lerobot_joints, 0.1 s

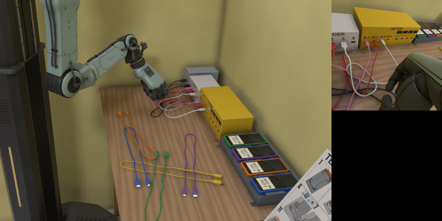R joints -63 -11 114 -29 -90 92, 326 293 72, -3 28 -96, 88 -44 -15, 1, tips 22 42 128, 24 71 130, 8 52 89, -13 49 79. Torso joints 761. Base. Camera 520 -1156 830, -8 87 -49, 99 12 5
{"j1.pos": -63.5, "j2.pos": -11.1, "j3.pos": 113.9, "j4.pos": -28.6, "j5.pos": -90.4, "j6.pos": 92.2, "grip.pos": 1, "thumb_x.pos": 22.4, "thumb_y.pos": 41.8, "thumb_z.pos": 127.7, "index_x.pos": 24.2, "index_y.pos": 70.9, "index_z.pos": 129.8, "middle_x.pos": 8.4, "middle_y.pos": 52.2, "middle_z.pos": 89.4, "ring_x.pos": -13.3, "ring_y.pos": 49.0, "ring_z.pos": 79.5, "t1.pos": 760.7, "forward.pos": 0.0, "left.pos": 0.0, "turn_left.pos": 0.0}

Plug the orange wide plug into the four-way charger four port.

{"j1.pos": -65.3, "j2.pos": -18.5, "j3.pos": 119.2, "j4.pos": -27.9, "j5.pos": -84.2, "j6.pos": 81.4, "grip.pos": 0, "thumb_x.pos": 22.9, "thumb_y.pos": 44.0, "thumb_z.pos": 126.8, "index_x.pos": 24.7, "index_y.pos": 68.2, "index_z.pos": 129.4, "middle_x.pos": 8.1, "middle_y.pos": 52.2, "middle_z.pos": 88.0, "ring_x.pos": -13.3, "ring_y.pos": 48.8, "ring_z.pos": 78.0, "t1.pos": 760.7, "forward.pos": 0.1, "left.pos": 0.0, "turn_left.pos": 0.0}
